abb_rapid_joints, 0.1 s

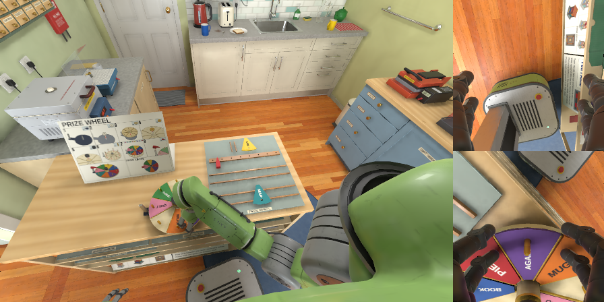R joints -38 -33 61 81 131 132 43, 348 35 907, 6 3 -100, -60 80 -1, 78, tips 18 -47 146, 18 47 146, -18 50 146, -18 -47 147. L joints 69 -14 -9 104 151 95 -115, 163 427 687, 0 0 -100, 95 -30 0, 126, tips 18 74 147, 18 -74 147, -18 -74 147, -18 74 147. Torso joints 774. Base. Head -20 52. Camera 101 10 1616, 58 -23 -79, -34 -94 2
T_ROB_R: MoveAbsJ [-38.4,-32.5,61.0,81.0,131.4,132.5,43.2], vmax, fine, tool0;
T_ROB_R: g_MoveTo 78.3;
T_ROB_R: Set_thumb [18.5,-47.0,146.3];
T_ROB_R: Set_index [18.4,47.3,146.4];
T_ROB_R: Set_middle [-18.4,49.7,146.4];
T_ROB_R: Set_ring [-18.4,-47.3,146.6];
T_ROB_L: MoveAbsJ [68.7,-13.6,-9.3,103.9,151.0,95.4,-115.2], vmax, fine, tool0;
T_ROB_L: g_MoveTo 126.1;
T_ROB_L: Set_thumb [18.4,74.0,146.6];
T_ROB_L: Set_index [18.4,-74.1,146.5];
T_ROB_L: Set_middle [-18.4,-74.0,146.6];
T_ROB_L: Set_ring [-18.4,74.1,146.5];
Set_torso [773.6];
Set_base [0.0,0.0,0.0];
Set_head [-20.0,52.1];

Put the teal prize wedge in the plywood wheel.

T_ROB_R: MoveAbsJ [-38.3,-33.5,64.1,80.8,129.1,135.8,40.9], vmax, fine, tool0;
T_ROB_R: g_MoveTo 78.1;
T_ROB_R: Set_thumb [18.5,-47.0,146.4];
T_ROB_R: Set_index [18.4,47.5,146.6];
T_ROB_R: Set_middle [-18.4,47.8,146.4];
T_ROB_R: Set_ring [-18.4,-47.0,146.6];
